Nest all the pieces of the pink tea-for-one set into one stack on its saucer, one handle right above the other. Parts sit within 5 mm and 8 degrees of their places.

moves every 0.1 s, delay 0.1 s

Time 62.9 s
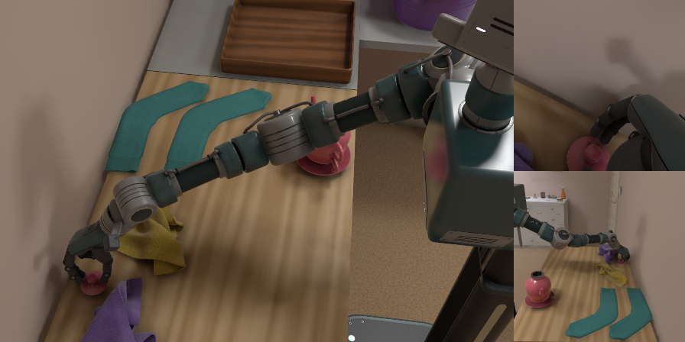C550 R415774411496595469401499510033t515522624i524571625m506570625r490540566l478540559e517718457

Rt500504500r500500501
Rt500504500i500496500m500495500
Rt500504500i500496500m500495500
Rt500504500i500496500m500495500
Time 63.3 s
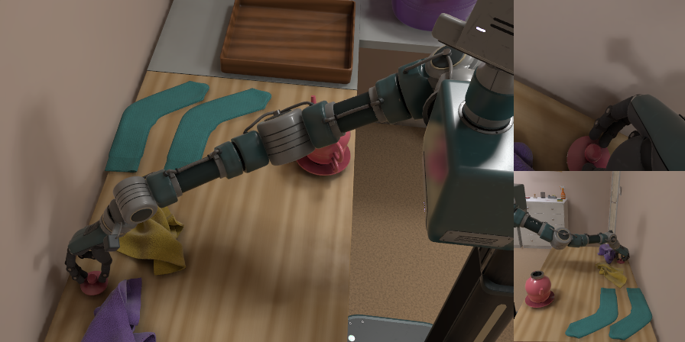C550 R415774411496595469401499510022t515527624i524566625m506564625r490540566l478540559e517718457

Rt500504500i500496500m500495500
Rt500504500i500496500m500495500
Rt500504500i500496500m500495500
Rt500499500i500495500m500495500
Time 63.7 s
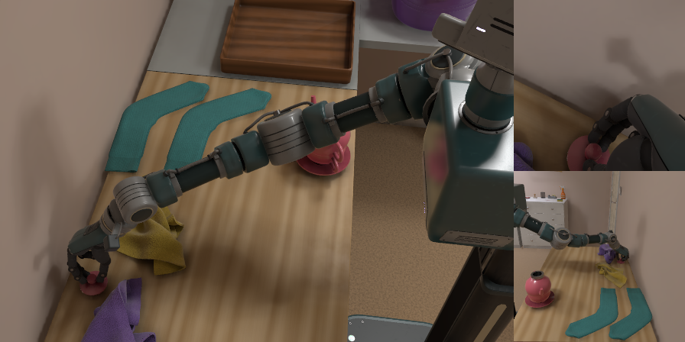C550 R415774411496595469401499510015t516530625i524561625m506559626r490540566l478540559e517718457

Ri500495500m500499500
Ri500495500
Rt500505499i500499500m500498499r500500499
Rt500510498i499498499m500495498r500500498l501500499
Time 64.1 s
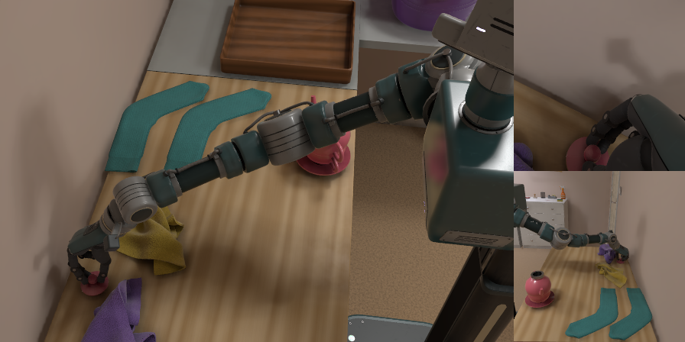C550 R415774411496595469401499510014t515528625i524558626m506558626r490540566l478540559e517718457

Rt500510498r500500497l501500497
Rt501510497i499496498r500500497
Rt501510497m499495498r500500497l501500497
Rr500500497
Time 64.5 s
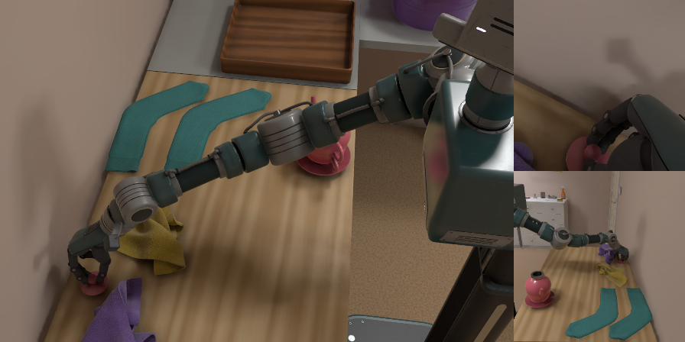C550 R415774411496595469401499510012t516530624i524558625m506557625r490540563l479540556e517718457

Rr500500497l500500498
Rr500500497l500500498
hold
Rt500511497i499495498r500501497l500501498e497493501
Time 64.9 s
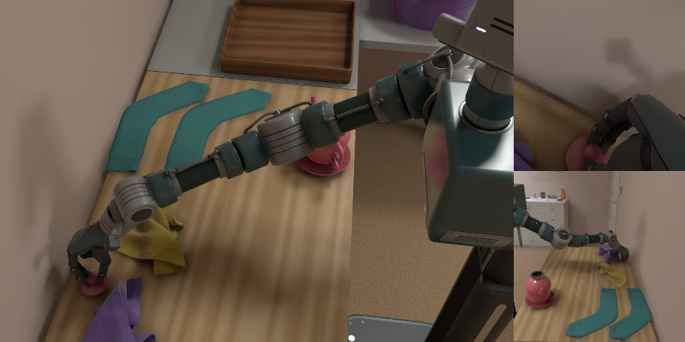C550 R415774411496595469401499510012t516530624i524558625m506557625r490540559l479540554e517718457

Rm500495498l500501498e494488504
Re493485506
Rr500501499l500501499e493486506
Rt501512497l500501499e493485504
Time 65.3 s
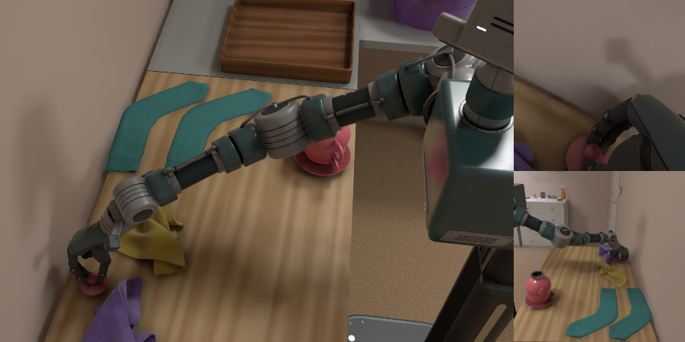C550 R415774411496595469401499510012t515530624i524558625m506556625r490541557l478541552e515713460

Ri499494499m500494498r500501499e493485503
Rr499501499e493484501
Rt500512497i499494498r499501499e493485500
Rt500513496r500502499e494485498
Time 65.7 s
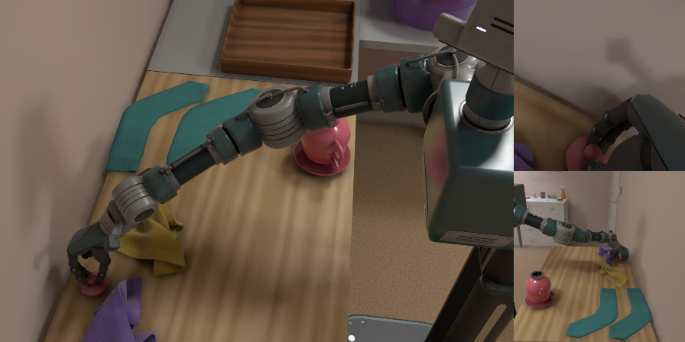C550 R415774411496595469401499510012t516530624i524558626m506556625r490542556l478542551e512707462

Re494485497
R502500500501500500500t500514496r500501500e494485496
Re495486495
Re496489495
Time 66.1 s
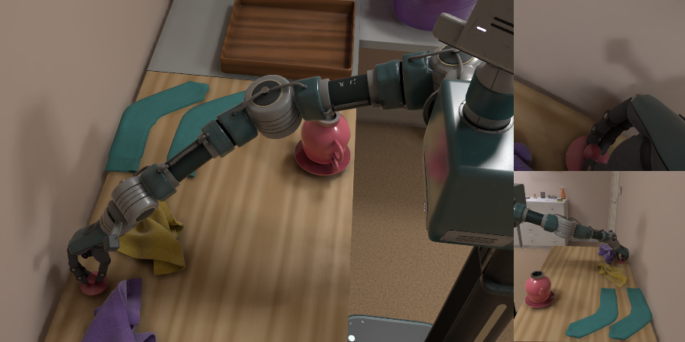C550 R415774411496595470401499510011t516531624i524558625m506556625r490543556l478542551e510701461

R501500500
hold
hold
hold
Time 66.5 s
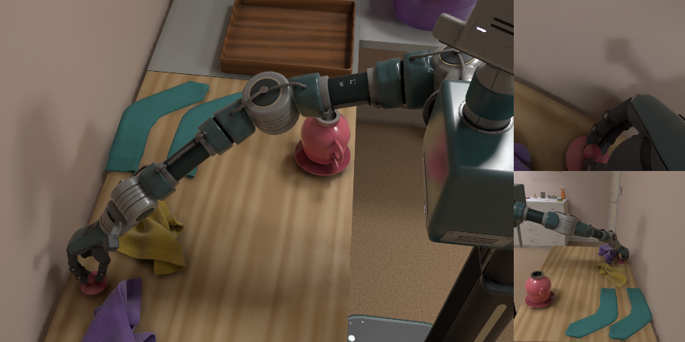C550 R415774411496595470401499510011t516531624i524558625m506556625r490543556l478542551e509699460

R503494499
R504487501
R509479506t500511497m500495497
R517476512500499500500t500509498i499496499m500496498
R526474519500498500500e504473545
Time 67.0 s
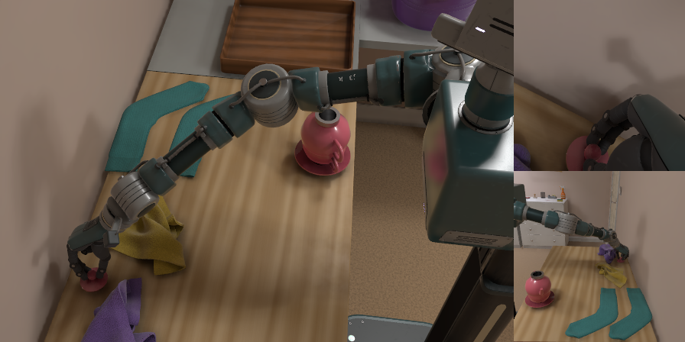C550 R418768413496595470400499510012t515530624i524558625m507557625r490543556l478542551e509693469

R532475526500497500500t500511497i498495498m499495497e509471550
R535475533500497500500t501512497i498494498m499494497
R535475537500497500500t501513496
R534476540500497499500
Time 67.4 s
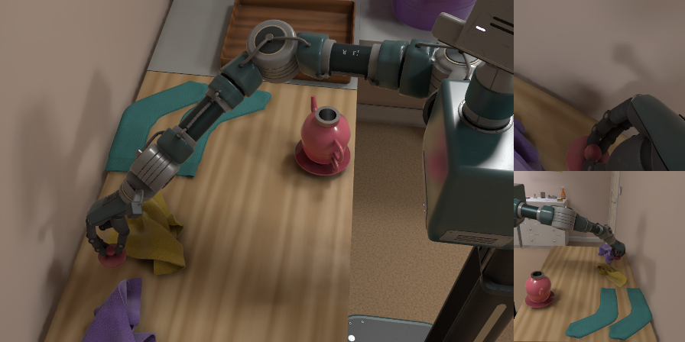C550 R430758426497595470400499506012t515530624i523558625m506556625r490543556l478542551e515682491

R533477541500496499500
R533478541500496499500i499493498e529481545
R534479541500496500500
R537481539500496500500
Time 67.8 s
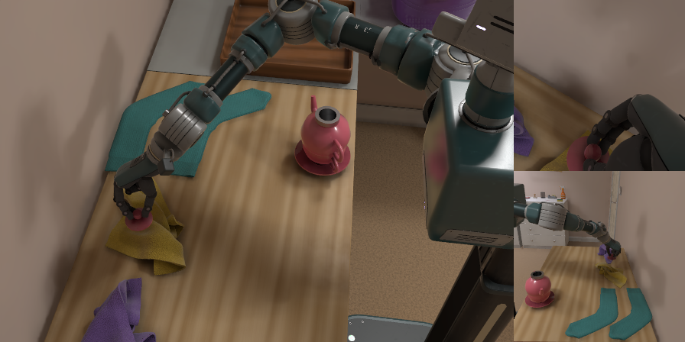C550 R444749443498595470400499502011t515531624i524558626m506556625r490543556l478542551e527675510

R540483538500496499500e538486537
R543484535500497499500e542487535
R545485532500497499500e544490532
R548487529500497499500e549495531
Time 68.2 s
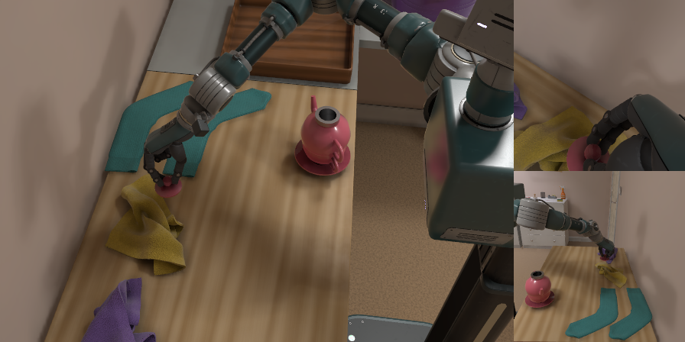C550 R460743457500595470400499497011t515531624i524558626m506556625r490543556l478542551e544670525

R548487528500497500500e552496528
R550489527500497500500
R550489525501497499500
R551489524
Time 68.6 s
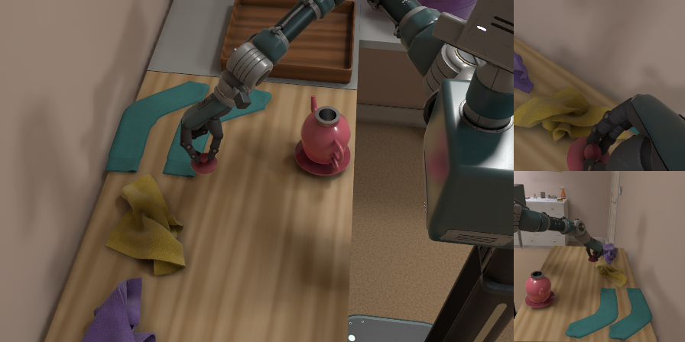C550 R480738469501595470400499494011t515531624i524558626m506556625r490543556l478542551e566670535

R551490523500498499500
R552491524500497500500
R552491523500497500500
R552491523500497499500
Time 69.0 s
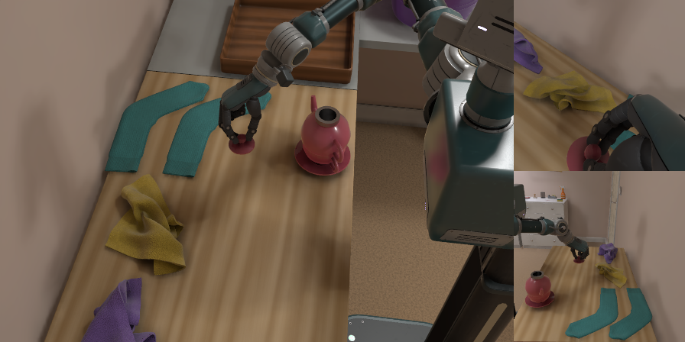C550 R498735478501595470400498491011t515531624i524558626m506556625r490543556l478542551e593676539

R551491523
R551491524500498499500e572524483
R551492524500497499500e568527476
R549493524500497500500
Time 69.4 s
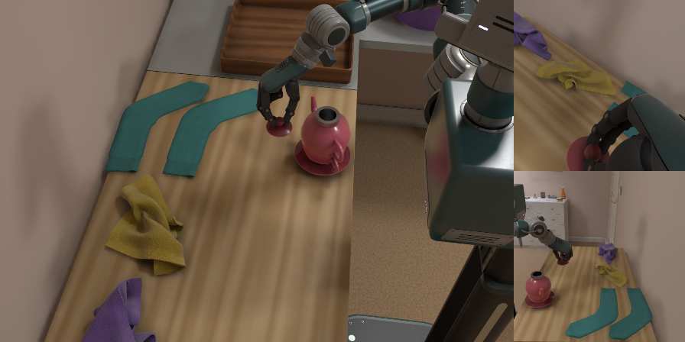C550 R521731489502595470401499488011t515531624i524558626m506556625r490543556l478542551e621686533

R546495524500497500500
R540498522
R532500520500498499500e533512476
R523504515
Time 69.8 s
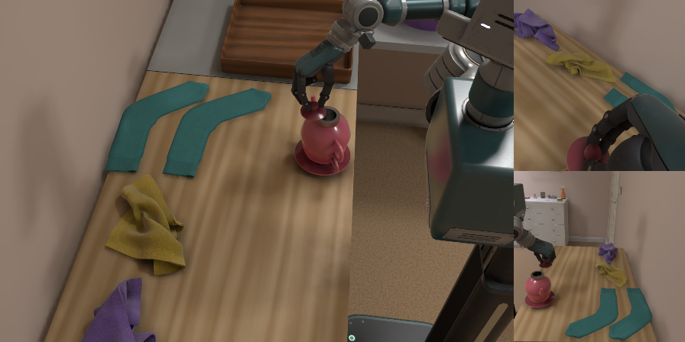C550 R536730497503595470401498486011t515531624i524558626m506556625r490543556l478542551e641692521

R515506511t500512497i499493497
R508505505
hold
hold
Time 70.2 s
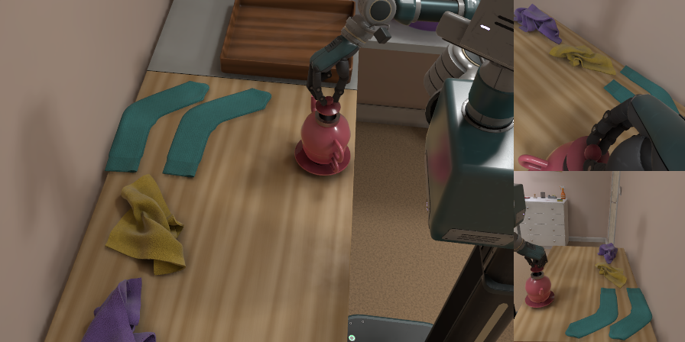C550 R542732501503595470401499485012t515530624i524558625m506556625r490543556l478542551e645693518

hold
hold
hold
R498500500
hold
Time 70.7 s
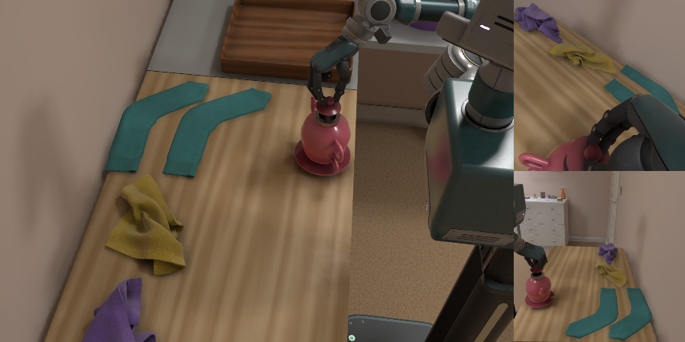C550 R541732501504595470401499485012t515530624i524558625m506556625r490543556l478542551e644693518

R498500499
hold
hold
hold
R501501499501499499500
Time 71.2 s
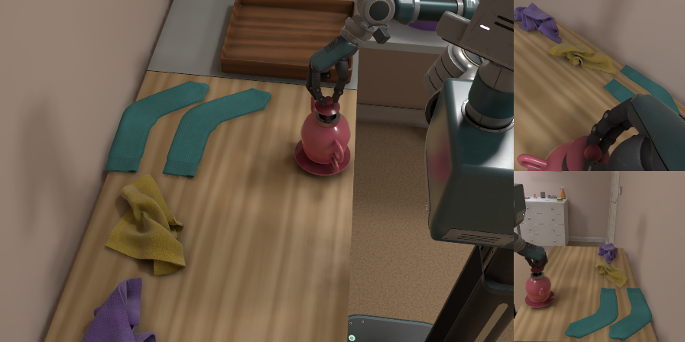C550 R541732501504595470401499485012t515530624i524558625m506556625r490543556l478542551e644693519

R501504498501499498500
R501508498501500498500
R500511498501500498500
R501511499
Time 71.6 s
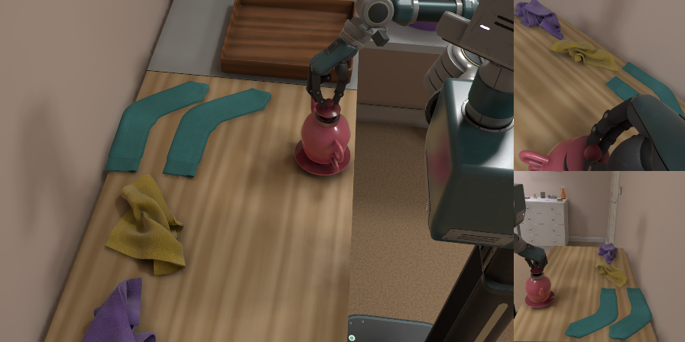C550 R542735501506596472401502484012t515530624i524558625m506556625r490543556l478542551e644692519

R500509499
R500507499
R499505498e500504499
R499503499
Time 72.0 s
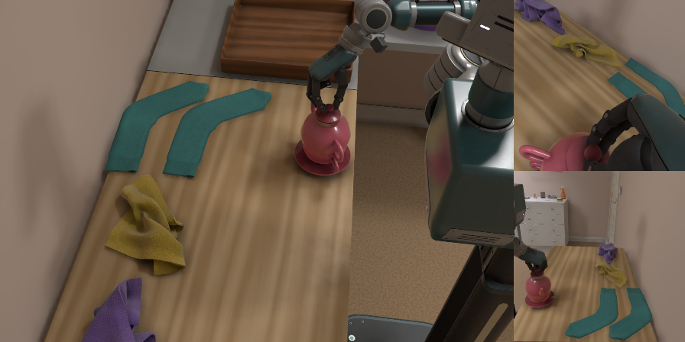C550 R541738501507596472401502484012t515530624i524558625m506556625r490543556l478542551e643692519

Rt501514496m500495498
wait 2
R500500499t500507498i499497499m500498499
R500499499t499500500i500499500m499500500
R500498499t500499500i500501500m500501500
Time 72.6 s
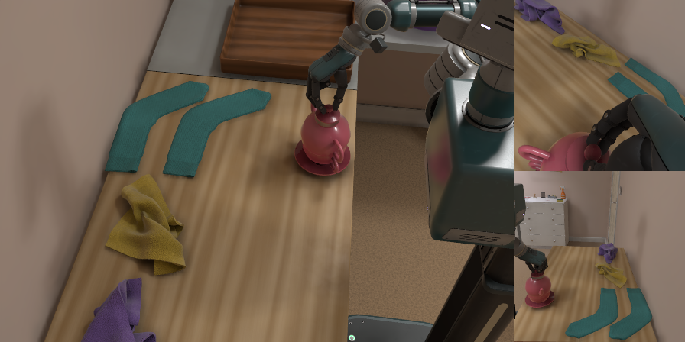C550 R542738501507596472401502484013t515530625i524558625m506557625r490543556l478542551e643693519

R500496499t500498500i500501500m500501500
R500492498t500498500i500502500m500502500
R500486498t500498500i500503500m500503500
R499478498t500493500i500509500m500511500r500498503l501498502
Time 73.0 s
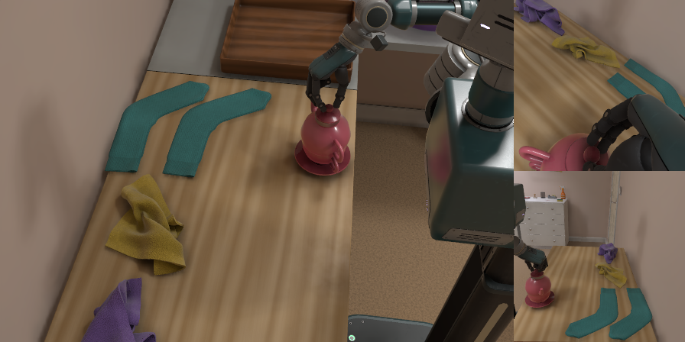C550 R542735501507596472401502484018t515527625i524561625m506559625r490543556l478542551e643692519

R499471499t500489500i500514500m500516500r500499503l501497503e498502502
R499465499t500485500i500518500m500519500r500498506l500498505
R499463499t500483500i500518500m500519500r500500504
R499465499t500484500i500516500m500516500r500499503l500500503
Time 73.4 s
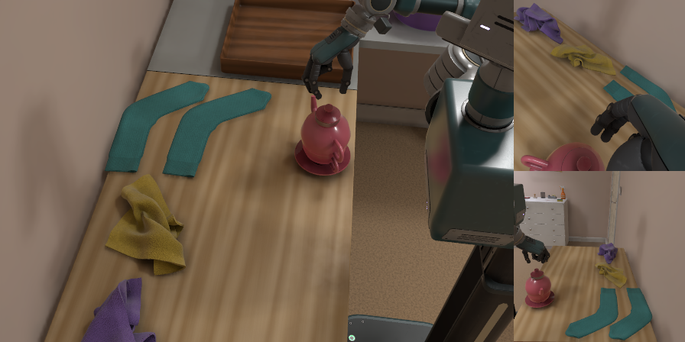C550 R542720501507596472401502484059t515509625i524583625m506583625r490541562l478539556e642692521

R499470499t500491500r500500502
R499476499i500505500r500500502l501500502e493501505
R499482499r500500502
R500489499r500500502l501500502
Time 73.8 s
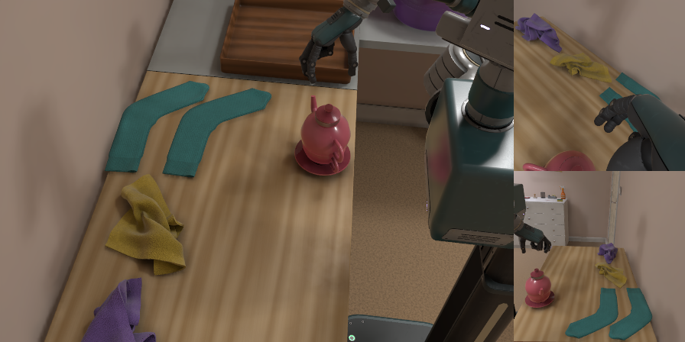C550 R541711501507596472401502484073t515502625i524590625m506590625r490541564l479539558e639692523

hold
Rr500499501l500500501
Rr500499501
hold
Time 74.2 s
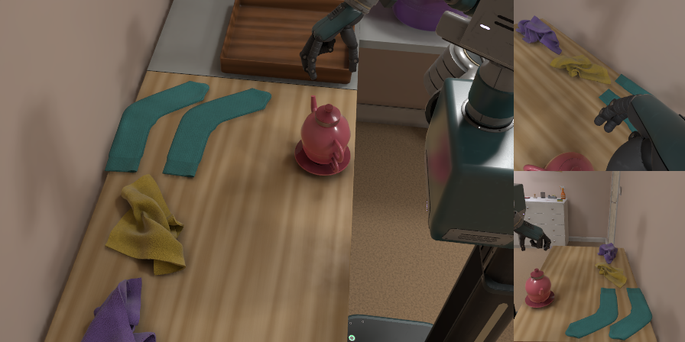C550 R542711501507596472401502484073t515502625i524590625m506590625r490540566l479539560e639691523

hold
hold
hold
hold
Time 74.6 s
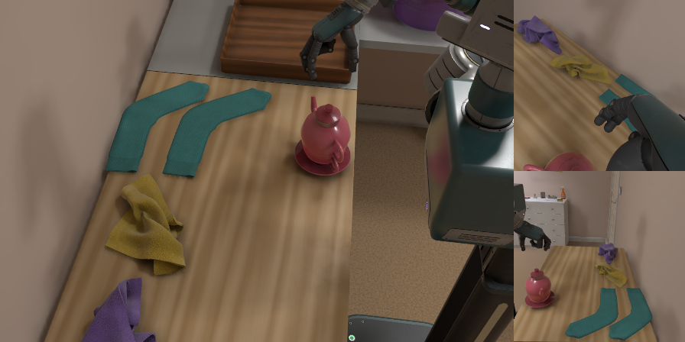C550 R542711501507596472401502484073t515502625i524590625m506590625r490540566l479539560e639691523

hold
hold
hold
hold
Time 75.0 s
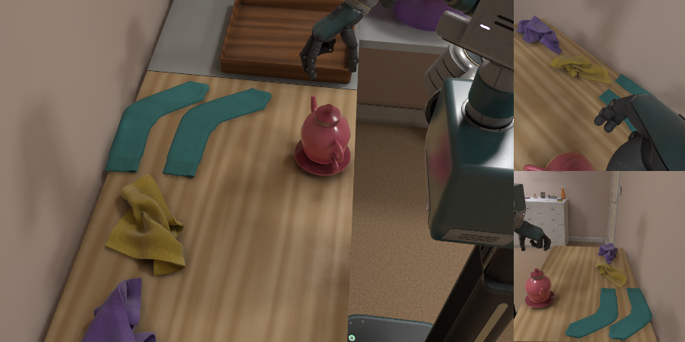C550 R542711501507596472401502484073t515502625i524590625m506590625r490540566l479539560e639691523

done
